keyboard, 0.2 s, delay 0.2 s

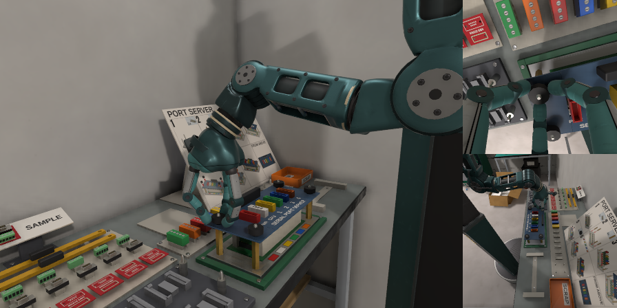R -29 230 510, 0 100 0, 99 0 15, 26, tips 0 -22 152, 18 11 151, -18 11 152. Base. Camera 320, -1 22 98, 100 3 0

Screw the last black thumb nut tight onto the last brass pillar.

> q24 x3 thumb 0 3 -1 index -3 -1 0 middle 3 -2 -1
